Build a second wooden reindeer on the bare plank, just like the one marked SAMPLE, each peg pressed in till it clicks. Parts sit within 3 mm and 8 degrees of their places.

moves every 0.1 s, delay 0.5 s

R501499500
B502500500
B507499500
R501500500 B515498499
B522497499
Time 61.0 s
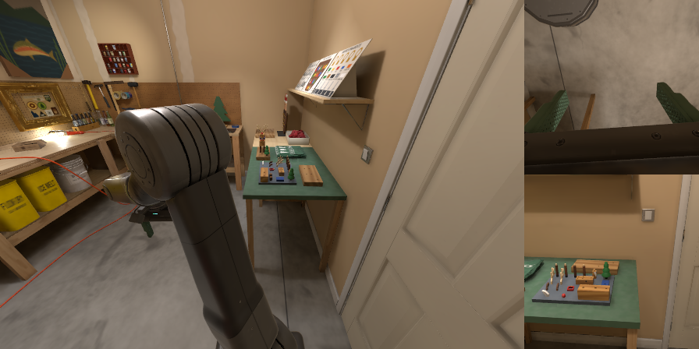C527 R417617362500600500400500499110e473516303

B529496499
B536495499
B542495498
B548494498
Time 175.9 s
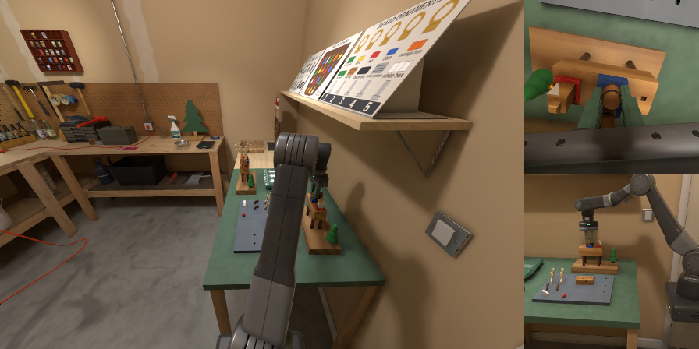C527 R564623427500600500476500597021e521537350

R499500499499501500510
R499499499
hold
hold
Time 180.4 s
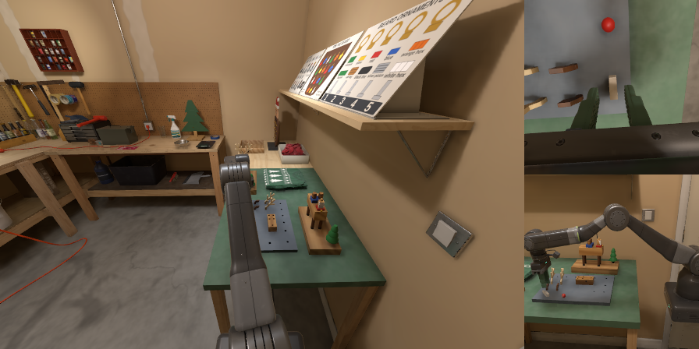C528 R475651462500600491400500498031e477569377

R502499499
hold
hold
R501499499
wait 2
R500502499
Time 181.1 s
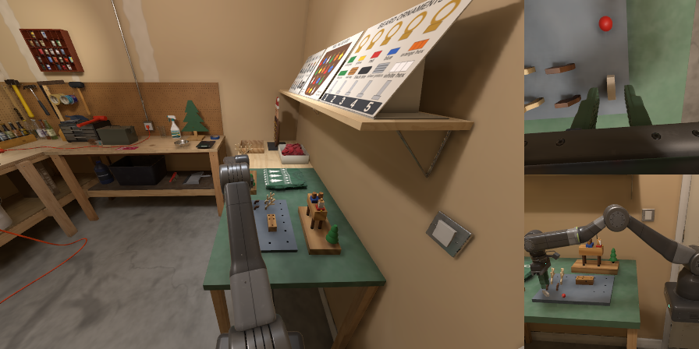C528 R475652462500600492400500498031e477569377

R500506499501500500500
R500513500
R501518500502501500500
R501521500
R500520499
R500515499
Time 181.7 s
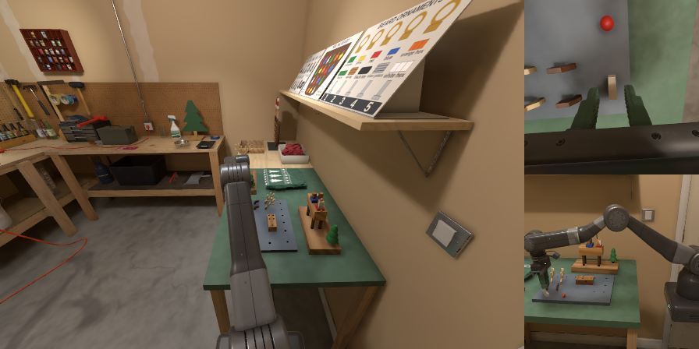C528 R475652462500600492400500498031e477569378

R500508499
R501503498
hold
hold
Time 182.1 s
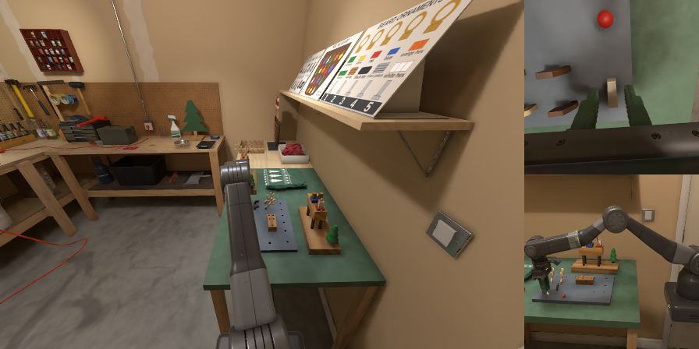C528 R475661463500600494400500499031e477572379

R500499499500500501469
hold
hold
hold
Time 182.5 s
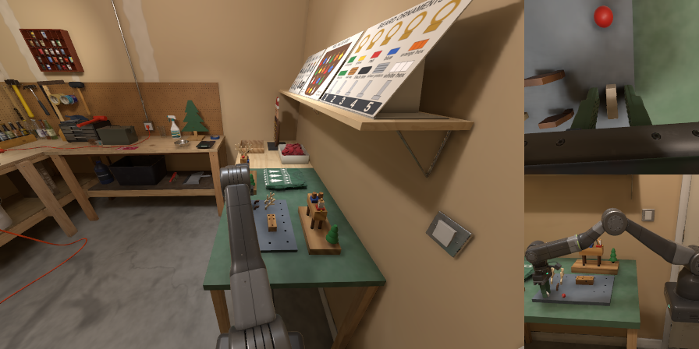C528 R475664462500600494400500499031e477572379

hold
hold
hold
hold
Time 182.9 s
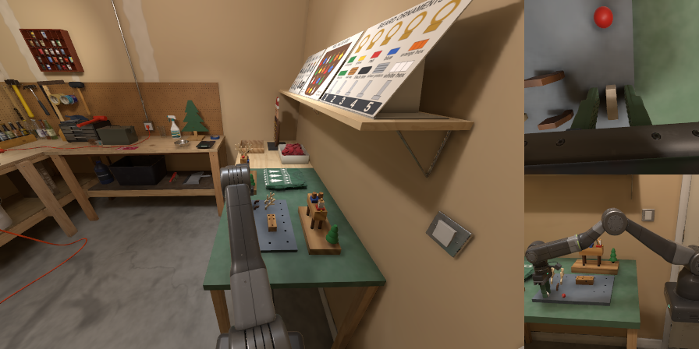C528 R475664462499600494400499499026e477572379

R501494499
R501486499
R503474499
R506465498
R514458496
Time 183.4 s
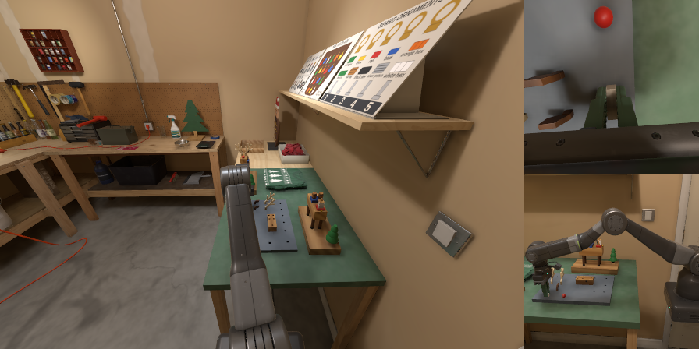C528 R475664462499600494400499499011e477572379

R524456494501500500500
R534461492
R540468490
R545475489500500499500
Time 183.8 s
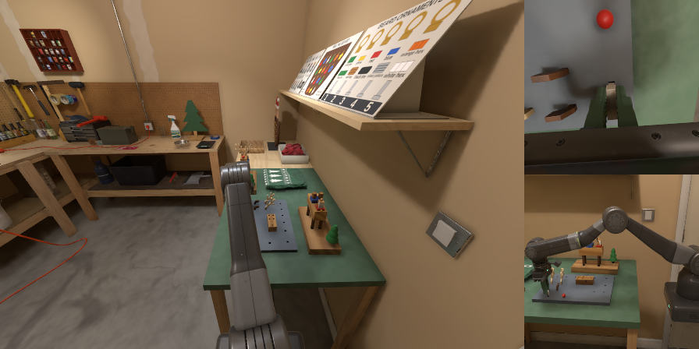C528 R475659462499600494400499499011e478570378

R548480488501501499500
R550484488
R551487488501500500500
R550489488501500500500
